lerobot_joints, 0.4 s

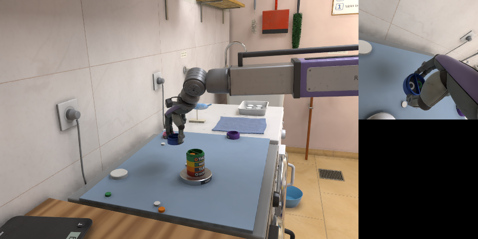R joints -21 87 144 -28 -61 50, 742 200 969, 0 0 -100, 93 -36 1, 49, tips 16 14 122, 24 77 123, 6 78 122, -8 29 65, -17 31 56. Torso joints 699. Base. Camera 162 930 1307, 58 -76 -28, -80 -60 -4
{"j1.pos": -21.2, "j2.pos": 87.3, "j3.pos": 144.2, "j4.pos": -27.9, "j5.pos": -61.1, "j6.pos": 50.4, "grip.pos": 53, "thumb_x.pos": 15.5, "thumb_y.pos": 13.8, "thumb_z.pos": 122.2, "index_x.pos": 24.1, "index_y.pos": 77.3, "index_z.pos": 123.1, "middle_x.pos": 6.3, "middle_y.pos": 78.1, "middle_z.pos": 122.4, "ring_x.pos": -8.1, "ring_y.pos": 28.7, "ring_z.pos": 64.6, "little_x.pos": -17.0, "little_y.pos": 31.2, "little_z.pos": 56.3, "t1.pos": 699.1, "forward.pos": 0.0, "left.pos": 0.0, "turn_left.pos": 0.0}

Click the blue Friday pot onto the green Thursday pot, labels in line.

{"j1.pos": -27.3, "j2.pos": 88.7, "j3.pos": 123.0, "j4.pos": -34.9, "j5.pos": -74.4, "j6.pos": 70.1, "grip.pos": 37, "thumb_x.pos": 17.1, "thumb_y.pos": 37.0, "thumb_z.pos": 116.9, "index_x.pos": 22.9, "index_y.pos": 64.9, "index_z.pos": 121.5, "middle_x.pos": 6.1, "middle_y.pos": 65.8, "middle_z.pos": 119.5, "ring_x.pos": -8.2, "ring_y.pos": 28.7, "ring_z.pos": 63.8, "little_x.pos": -16.5, "little_y.pos": 30.8, "little_z.pos": 57.4, "t1.pos": 699.1, "forward.pos": 0.0, "left.pos": 0.2, "turn_left.pos": 0.0}
